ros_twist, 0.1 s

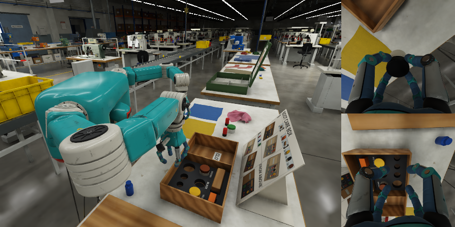R 374 -241 202, 1 0 -100, -35 94 0, 48, tips 0 -30 123, 31 0 123, 0 31 123, -31 0 123. L 411 157 167, 1 1 -100, -41 -91 -1, 39, tips 0 26 123, 26 0 123, 0 -27 122, -26 0 123. Base. Camera 380 -735 616, -3 90 -43, 100 3 -1

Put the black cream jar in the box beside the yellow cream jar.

right_twist: {linear: {x: 0.007, y: 0.000, z: -0.002}, angular: {x: 0.00, y: 0.00, z: 0.00}}
right_gripper: {position: 0.048}
right_thumb: {thumb_x: 0.000, thumb_y: 0.000, thumb_z: 0.000}
right_index: {index_x: 0.000, index_y: 0.000, index_z: 0.000}
right_middle: {middle_x: 0.000, middle_y: 0.000, middle_z: 0.000}
right_ring: {ring_x: 0.000, ring_y: 0.000, ring_z: 0.000}
left_twist: {linear: {x: 0.005, y: 0.000, z: -0.002}, angular: {x: 0.00, y: 0.00, z: 0.00}}
left_gripper: {position: 0.024}
left_thumb: {thumb_x: 0.000, thumb_y: 0.000, thumb_z: 0.000}
left_index: {index_x: 0.000, index_y: 0.000, index_z: 0.000}
left_middle: {middle_x: 0.000, middle_y: 0.000, middle_z: 0.000}
left_ring: {ring_x: 0.000, ring_y: 0.000, ring_z: 0.000}
cmd_vel: {linear: {x: 0.000, y: 0.002}, angular: {z: -0.02}}
